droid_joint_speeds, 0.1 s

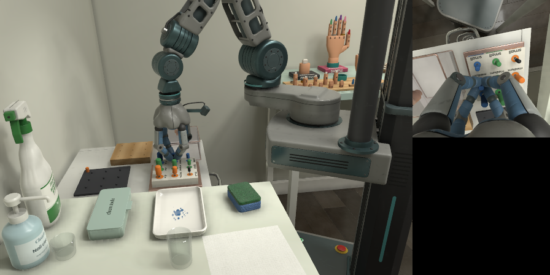R joints 9 -57 18 130 0 32 -16, 426 193 60, 0 0 -100, 45 89 0, 10, tips 0 -12 155, 12 0 155, 0 17 158, -17 0 157. Torso joints 497. Base. Camera -20 951 485, 38 -84 -40, -92 -39 -4

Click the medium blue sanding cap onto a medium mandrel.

[0.02, -0.01, -0.22, 0.01, 0.00, 0.21, -0.01, 0.90, 0.000, 0.000, 0.000, 0.000, 0.000, 0.000, 0.000, 0.000, 0.000, 0.000, 0.000, 0.000, 0.002, 0.000, 0.000, 0.00]
